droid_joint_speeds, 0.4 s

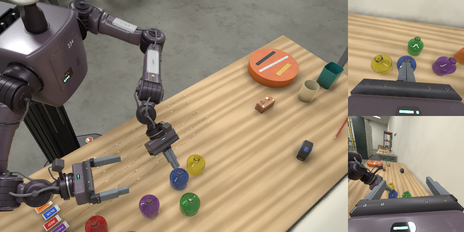R joints -7 42 48 120 -66 14 -133, 494 -348 286, 81 58 -7, 58 -77 26, 110. L joints 77 7 -84 83 -44 -42 -71, 600 -168 91, 66 -40 -64, -52 -85 0, 0. Torso joints 682. Camera 734 -666 1023, -17 59 -79, 95 31 2

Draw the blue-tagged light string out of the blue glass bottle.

[0.00, 0.00, 0.00, 0.00, 0.00, 0.00, 0.00, 0.00, 0.01, 0.00, 0.02, 0.00, -0.03, 0.00, 0.01, 0.98, 0.000]
